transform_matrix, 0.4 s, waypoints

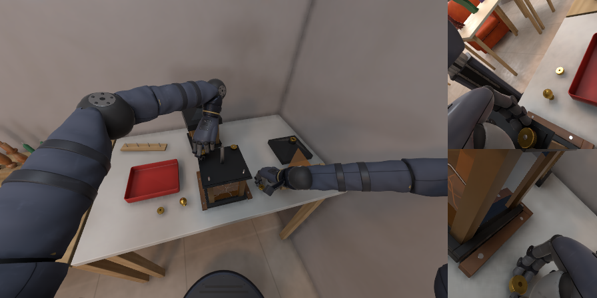R 479 -164 15, 0 4 -100, 89 45 1, 18, tips 14 31 124, 24 64 125, 6 64 125, -10 42 58, -22 41 53. L 531 77 178, 0 0 -100, 94 -33 0, 30, tips 15 -24 124, 24 -69 126, 6 -70 125, -10 -40 66, -21 -39 60. Base. Head 0 45. Camera 132 0 590, 71 0 -70, 0 -100 0
right matrix: -0.454 0.891 -0.004 0.479 0.891 0.454 0.035 -0.164 0.033 0.012 -0.999 0.015; gripper: 0.018; thumb: 0.014 0.031 0.124; index: 0.024 0.064 0.125; middle: 0.006 0.064 0.125; ring: -0.010 0.042 0.058; little: -0.022 0.041 0.053
left matrix: 0.329 0.944 0.001 0.531 0.944 -0.329 0.000 0.077 0.000 0.001 -1.000 0.178; gripper: 0.030; thumb: 0.015 -0.024 0.124; index: 0.024 -0.069 0.126; middle: 0.006 -0.070 0.125; ring: -0.010 -0.040 0.066; little: -0.021 -0.039 0.060
base: 0.000 0.000 0.000
head: 0.001 0.782

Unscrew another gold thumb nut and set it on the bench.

right matrix: -0.454 0.891 -0.003 0.478 0.890 0.454 0.037 -0.164 0.035 0.014 -0.999 0.016; gripper: 0.017; thumb: 0.014 0.030 0.124; index: 0.024 0.065 0.125; middle: 0.006 0.065 0.125; ring: -0.010 0.042 0.057
left matrix: 0.326 0.945 -0.002 0.531 0.945 -0.326 0.009 0.077 0.007 -0.005 -1.000 0.179; gripper: 0.021; thumb: 0.015 -0.028 0.124; index: 0.024 -0.064 0.125; middle: 0.006 -0.064 0.125
head: 0.008 0.793
